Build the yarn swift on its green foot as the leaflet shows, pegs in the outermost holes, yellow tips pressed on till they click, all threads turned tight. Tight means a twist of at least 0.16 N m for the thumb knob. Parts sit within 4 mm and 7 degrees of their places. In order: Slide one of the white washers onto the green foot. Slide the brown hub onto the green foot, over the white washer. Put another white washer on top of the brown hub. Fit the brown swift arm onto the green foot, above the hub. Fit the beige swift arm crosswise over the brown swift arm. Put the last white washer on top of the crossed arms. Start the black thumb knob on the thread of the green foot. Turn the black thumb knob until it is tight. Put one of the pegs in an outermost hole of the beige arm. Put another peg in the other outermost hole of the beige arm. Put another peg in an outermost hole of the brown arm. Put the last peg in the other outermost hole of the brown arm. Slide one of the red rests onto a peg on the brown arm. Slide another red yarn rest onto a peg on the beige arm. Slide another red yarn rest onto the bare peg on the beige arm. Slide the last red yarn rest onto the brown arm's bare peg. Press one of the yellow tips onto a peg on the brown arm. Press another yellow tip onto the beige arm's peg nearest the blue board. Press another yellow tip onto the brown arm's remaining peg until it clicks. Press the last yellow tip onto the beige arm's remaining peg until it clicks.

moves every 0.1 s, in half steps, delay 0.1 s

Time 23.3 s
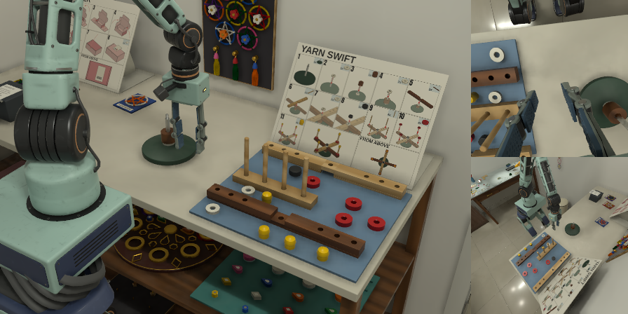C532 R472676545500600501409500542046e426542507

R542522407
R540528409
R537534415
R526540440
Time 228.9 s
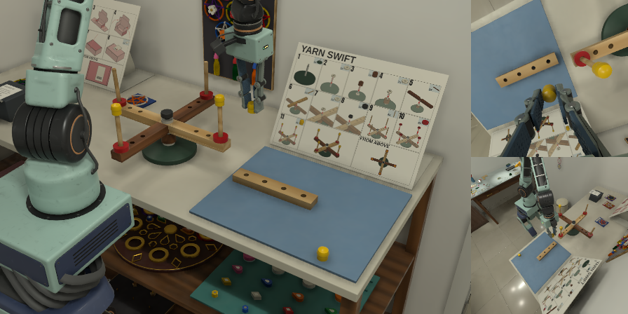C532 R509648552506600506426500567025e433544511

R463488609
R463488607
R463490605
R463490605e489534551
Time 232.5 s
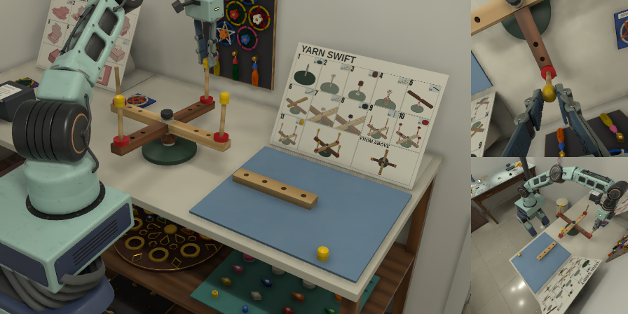C532 R480653627502600501426501567025e436583549

R491528489506500496500
R491532489504500496500
R491534489504500496500
R491536487504500498500
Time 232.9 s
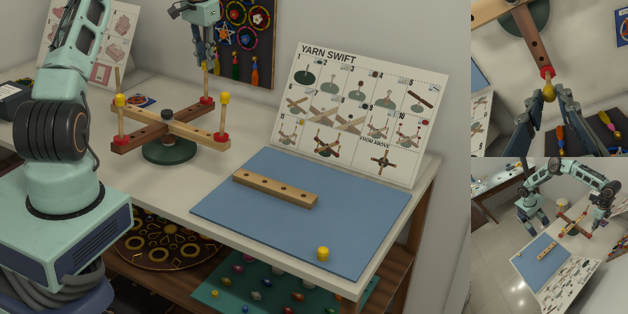C532 R479654625506600508426500567025e429575546

R491534487504500498500
R493534490500500498500
hold
hold
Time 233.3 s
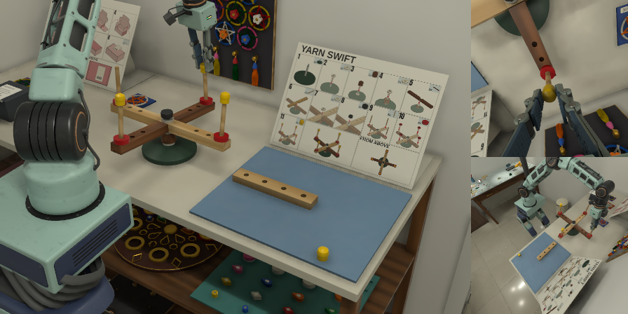C532 R478655623510599513426499567025e424570543

hold
R498520498494500504500
R500508500492500505500
R502498502492500505500
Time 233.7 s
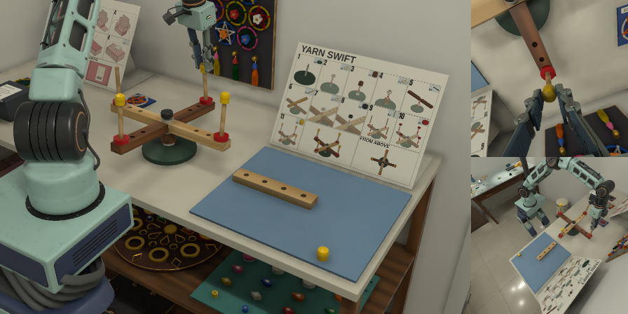C532 R477655623509599512425499567025e425570543

R502490504494500504500
R502486504
R502484502498500502500
R500486502498500500500
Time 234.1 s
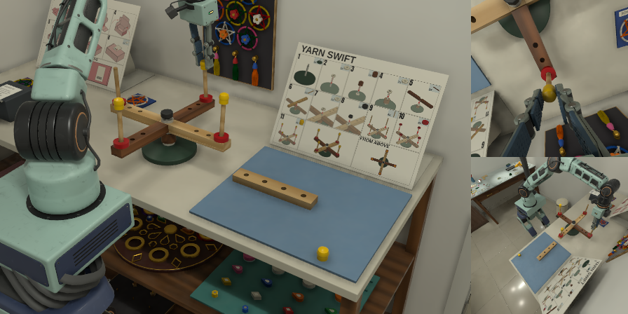C532 R478652624506600507426500567025e428573545

R500492502498500500500
hold
hold
hold
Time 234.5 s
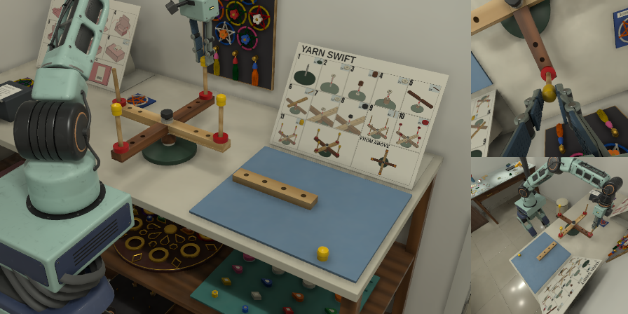C532 R478650625506600506425500567025e429574545

hold
hold
R500500500500500500514
hold
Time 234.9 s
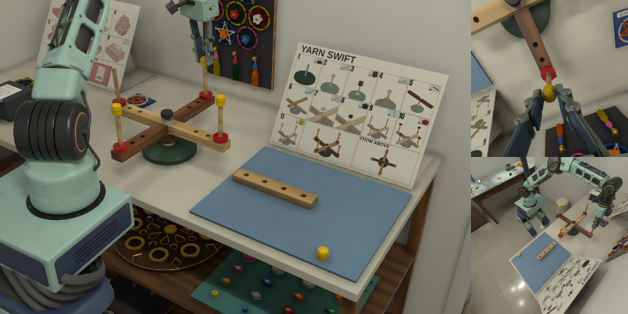C532 R478650624506600506426500567025e429574545

hold
hold
hold
hold
R502476500
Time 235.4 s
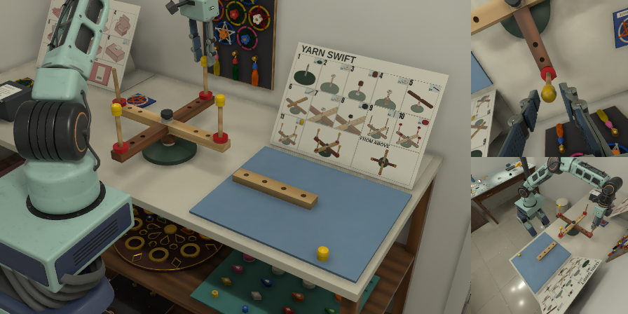C532 R478650624506600506426500567039e429574545

R504452494
R518450463
R533468426e487444461
R542486405
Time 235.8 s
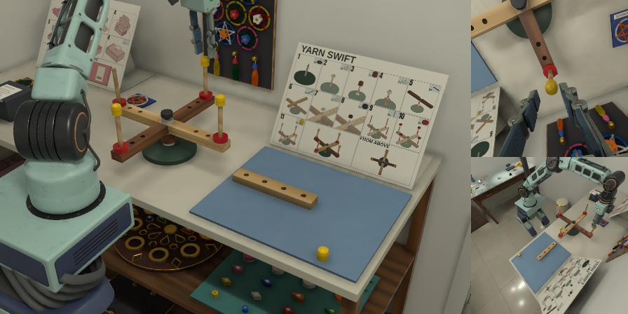C532 R480643621506600506426500567039e429570542

R542500403498500502500
R544510403
R546514401
R544516401498500500500
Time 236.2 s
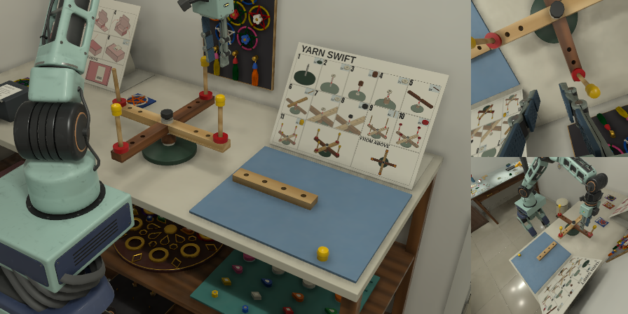C532 R489642601505600506425499567039e428557532

R544516401496500500500
R544516403
R544516401498500502500e512480469
R542516401498500502500
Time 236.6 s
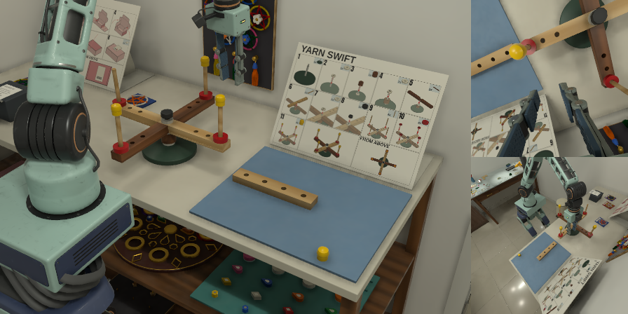C532 R499646579505600505425500567039e431550522

R542516403
R546514401496500500500
R544514401
R544516403496500500500
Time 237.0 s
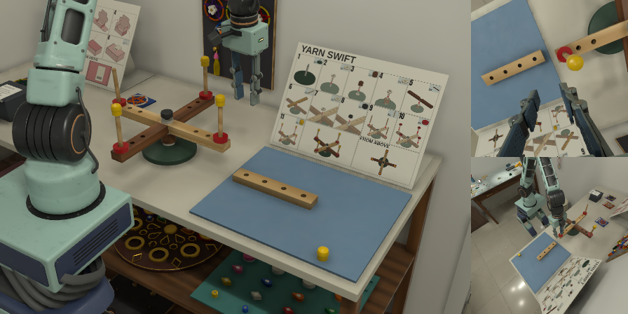C532 R508649558503600505425499566039e434546515

R542516403496500502500
R544516401
R544516401
R544516401498500500500
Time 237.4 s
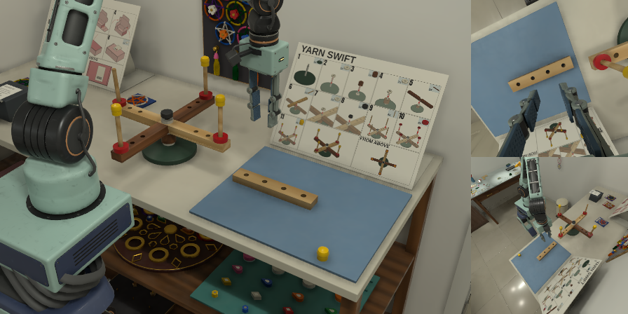C532 R517653537502600503425499566039e441545510

R542518403496500500500e534508492
R544518401496502500500e538510494
R544516403e541512489
R544516399498500500500
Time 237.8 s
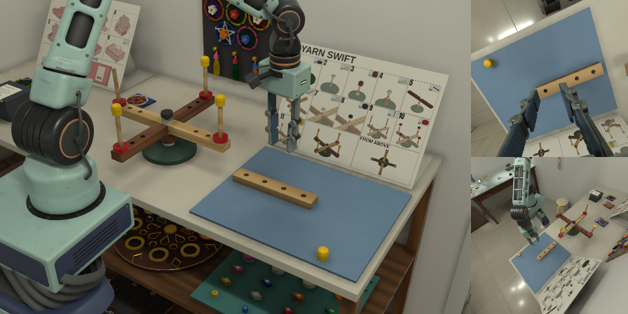C532 R527656516501600502425500567039e448546507

R542520403
R542528405498500500500
R540538407496500502500
R538552413
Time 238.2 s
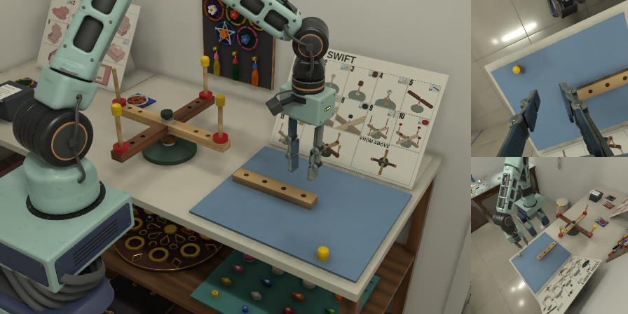C532 R536661495501600501425500567039e459549503

R533566424
R526580440
R519590457
R511580477e542540501
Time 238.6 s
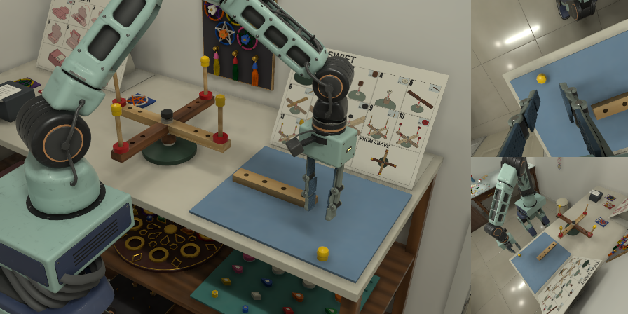C532 R544675478499600500425499567039e473558499

R503558492
R500530498
hold
R500500500
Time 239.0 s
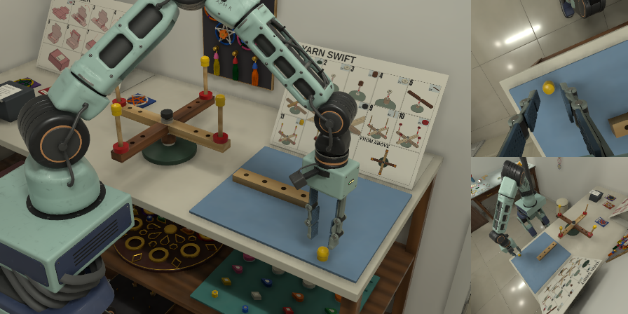C532 R545688475500600500425500567039e480564499

hold
R500504502
R502522502
R506540504
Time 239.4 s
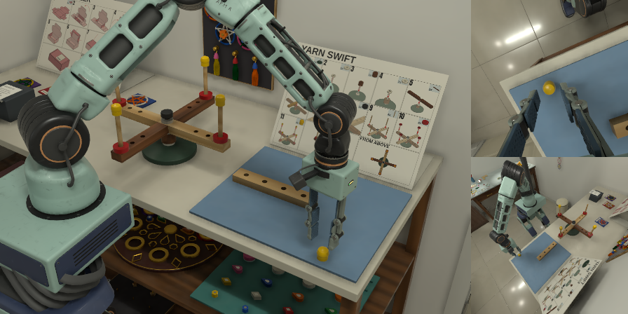C532 R545688475500600500425500567039e480564499

R506546502
R502540500
R500524500
hold
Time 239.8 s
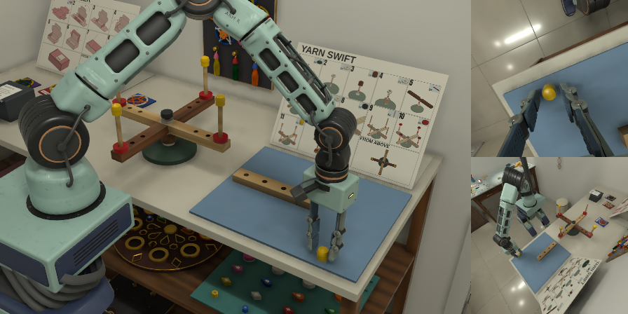C532 R546697475500600500425500567039e484569499

hold
R500500500500500500476
R500500500
hold
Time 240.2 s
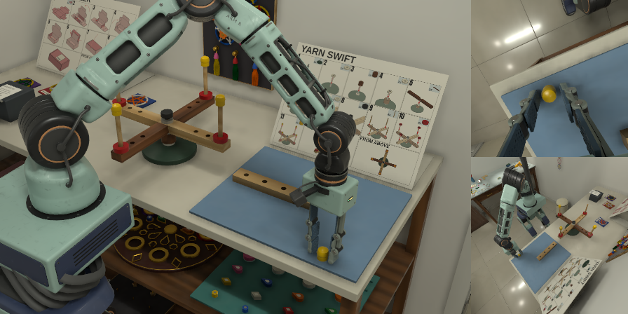C532 R546698475500600500425500567038e485570499

hold
hold
hold
hold
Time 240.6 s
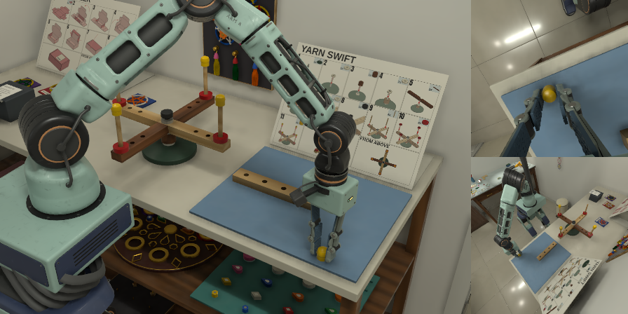C532 R546698475500600500425500567025e485570499

hold
R491482511
R477464524
R457456547
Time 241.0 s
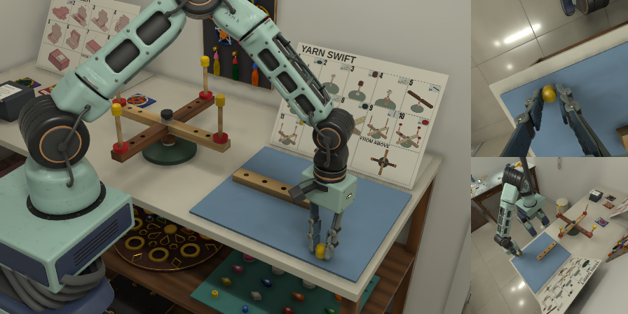C532 R545695477500600500426500567025e484568499

R442460566
R433466577e430458539
R431468577e430462537
R431470579e430464529
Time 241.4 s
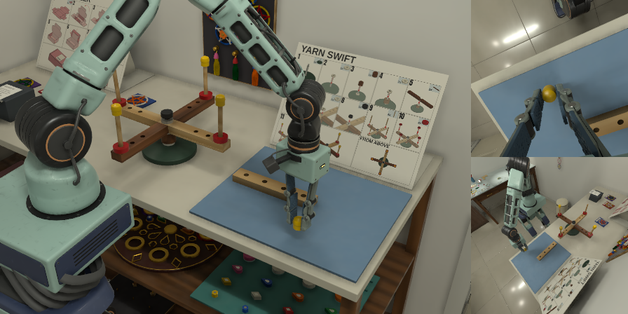C532 R532687491501600500425501567025e471559505

R431470579e429466521
R431472579e429468517
R429470579e429470513
R431472579e430474509
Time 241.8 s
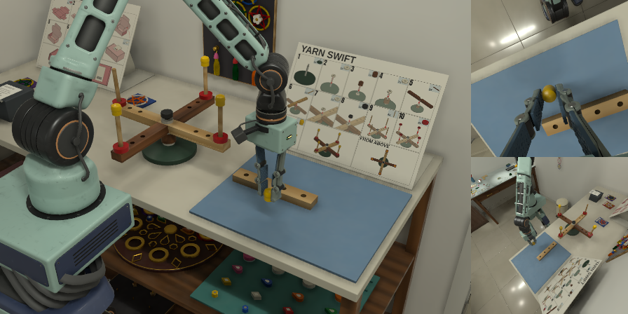C532 R516680508501600500425501567025e454551510

R431472577e432476504
R429472579
R429470581
R431470579
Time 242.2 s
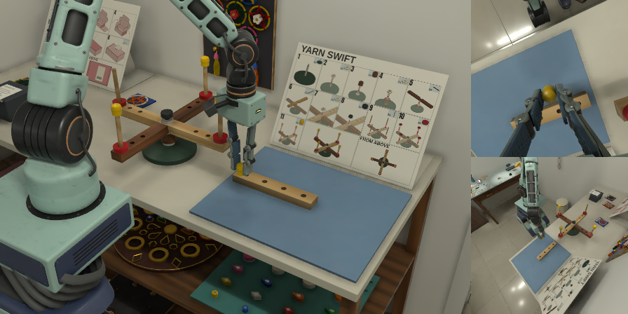C532 R501674525500600499425501567025e439545511

R431470577
R429470579
R429472581502500500500
R429472581e456494497
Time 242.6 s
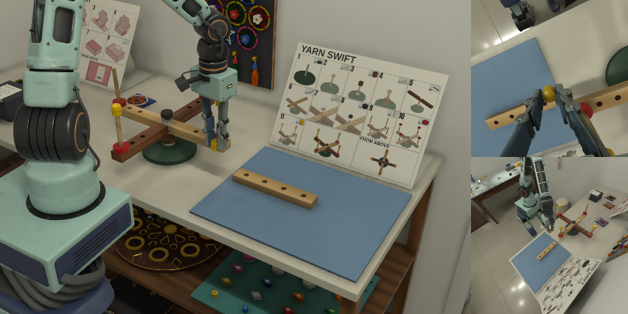C532 R486668541501600499425501567025e427542509

R429472579e460498501
R431470579e464500502
R431470577502500502500e468502504
R429472577
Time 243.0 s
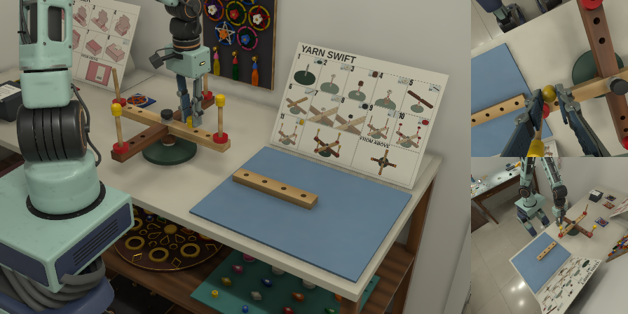C532 R470661558501600499425501567025e418541509

R429472579
R429470579
R429470579
R429472579
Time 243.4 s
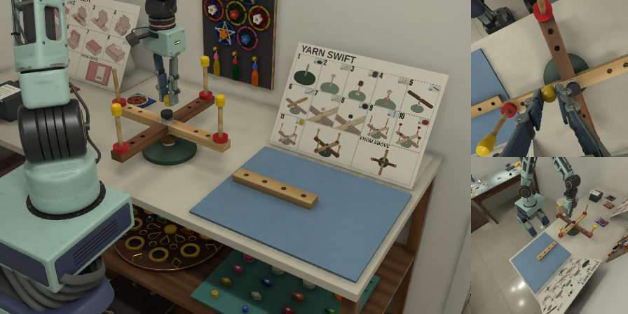C532 R455655575501600500426501567025e412543511

R431472579
R429472579e470522530
R429472579e470526534
R429472579e474528536
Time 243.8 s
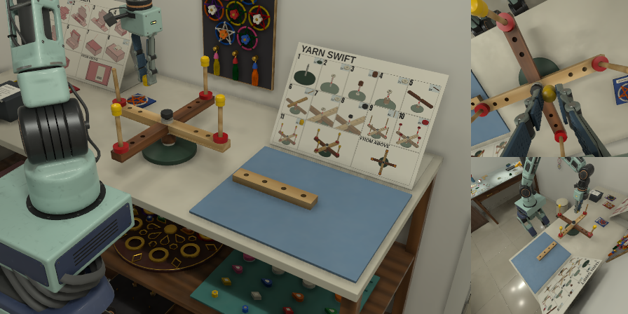C532 R440649592501600499426501567025e406546517

R429472579e476532538
R429476577e479536541
R433482575e481540543
R448494560
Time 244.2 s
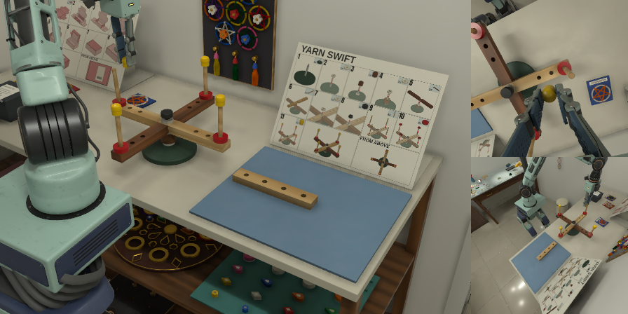C532 R424643609501600499425501567025e400554525

R466508538
R485508517
hold
R500500500
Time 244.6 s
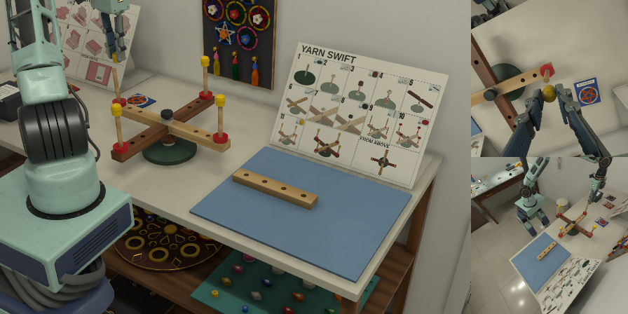C532 R418644616501600500425501567025e398560532

R500500500
R498500500
R496500494
R491504487500500498500
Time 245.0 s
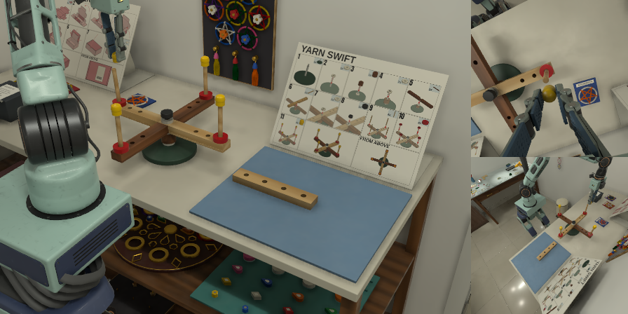C532 R417644616500600500425500567025e398560531

R489506485500500496500
R489510487
R493512490500500498500
R498512496
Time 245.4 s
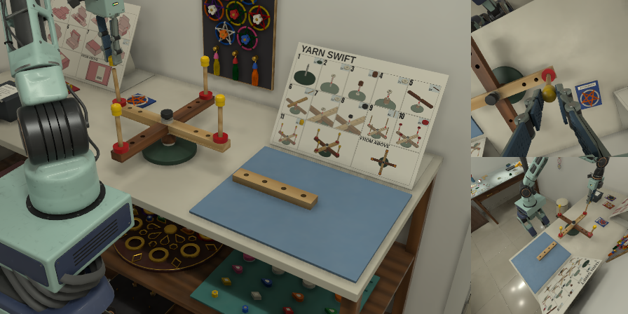C532 R415645613502600500425502567025e396558529

R500510498
R500510500
R500508500
R500508500
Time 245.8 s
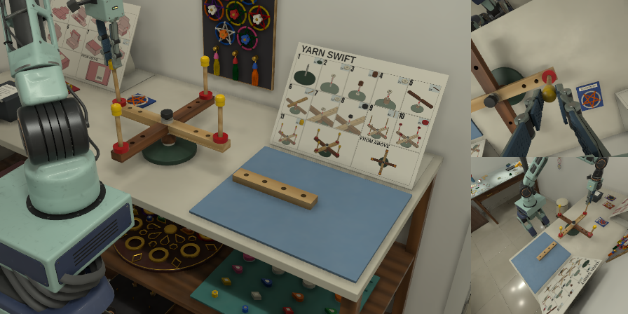C532 R415647612503600500426502567025e395558529

R496510502498500498500
R494514506496500496500
R493516509494500494500
R494516506494500494500
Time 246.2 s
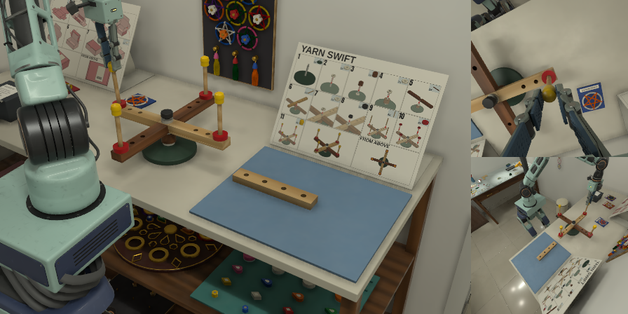C532 R414650613504600498426505567025e394560530

R496518504
R500522502
R506522498500500502500
R508524495502500504500
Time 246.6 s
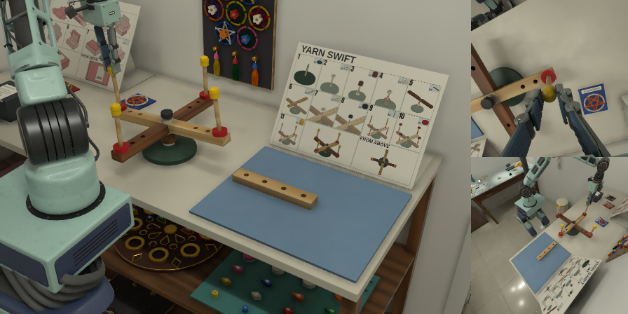C532 R414653614506600496426507566025e393563533

R510522493505500508500
R511524491505500508500
R511528491503500508500
R511530489502500506500
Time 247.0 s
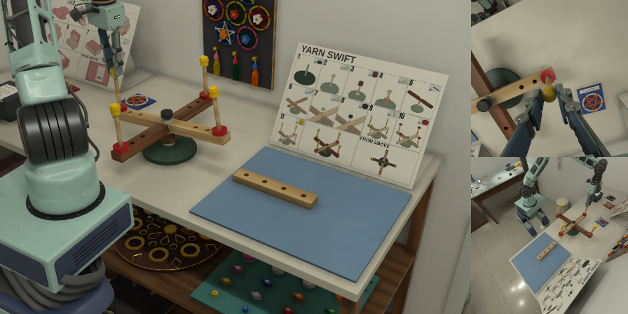C532 R416654613501600501425501566025e395560531

R513532489502500506500
R513534489500502506500
R510528493
R506528494498500500500
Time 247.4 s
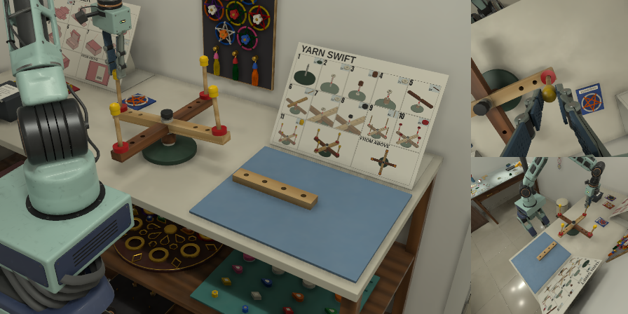C532 R417655612496600504426494567025e398558529

hold
hold
R500516498
R498504500494500496500
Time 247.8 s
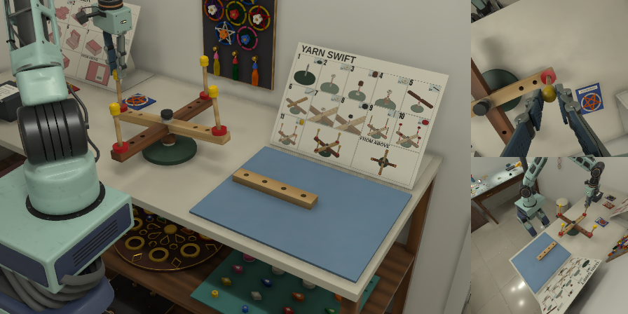C532 R418655612496600504426494566025e398557529

R496496500494500494500
R494490502
R496486502498500496500
R496484502498500498500
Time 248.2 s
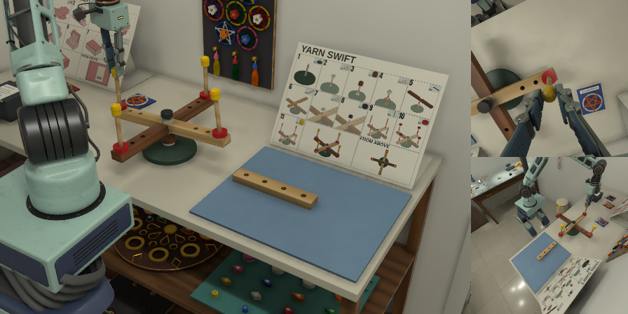C532 R417653612499600501425499567025e397558529

R498488502
R498492502
hold
R498498500500500500500
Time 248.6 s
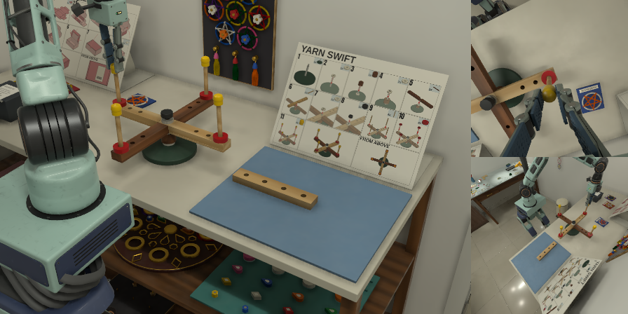C532 R416650612500600500425500567025e397558530

hold
R500500500
hold
hold
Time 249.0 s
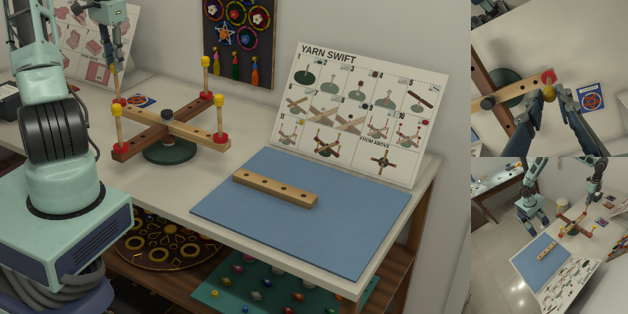C532 R416650612500600500425500567025e397558530

hold
R500500498
R500500494
hold
R500500498500500500514
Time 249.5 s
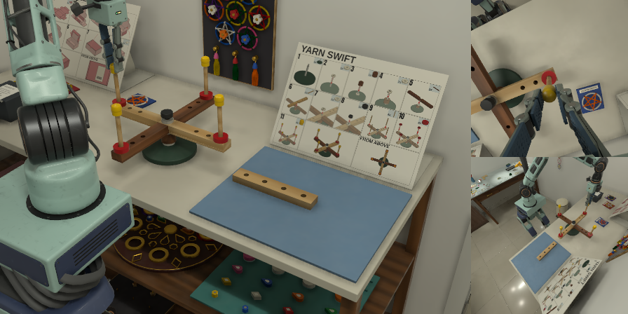C532 R416650612500600500425500567025e397558529

hold
hold
hold
hold
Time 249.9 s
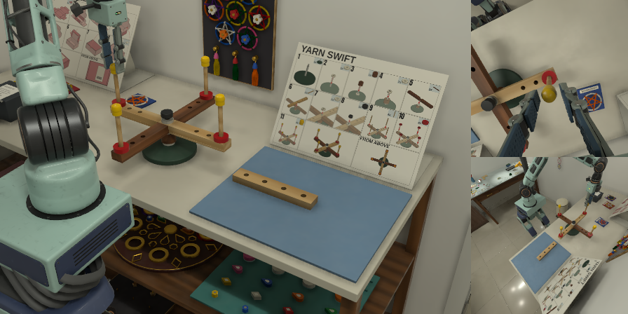C532 R416650612500600500425500567039e397558529

hold
R500482500e494500498
R500460498
R499438482
R500428464
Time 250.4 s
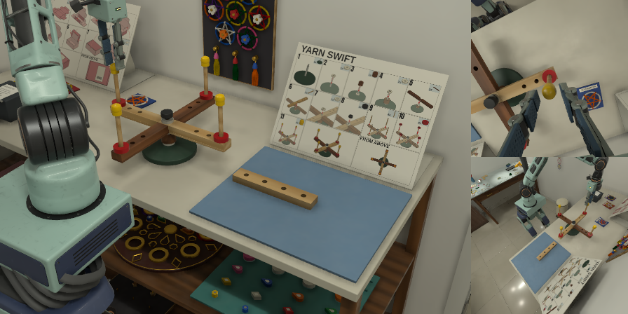C532 R416646612500600500425500567039e396557528

R499428448
R498438442
R501460450
R500482464
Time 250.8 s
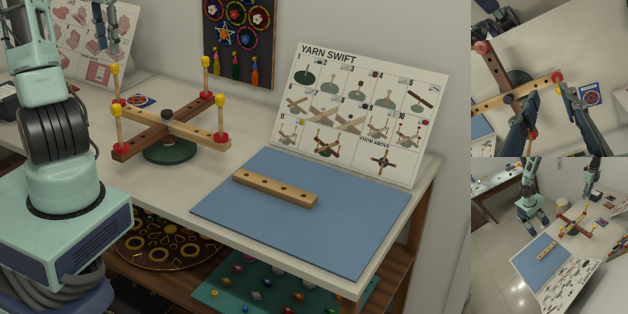C532 R416631602500600501425499566039e398548516

R499496482
hold
hold
hold
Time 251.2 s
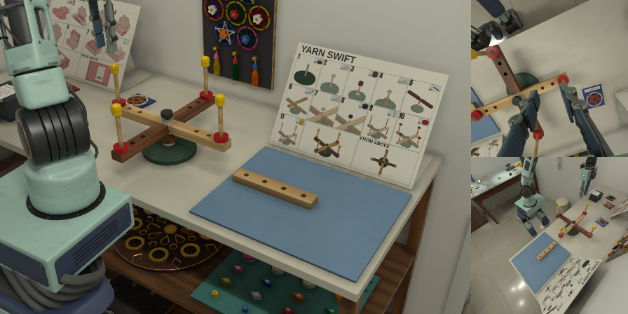C532 R416629597500600500425499566039e399545511

hold
hold
hold
hold
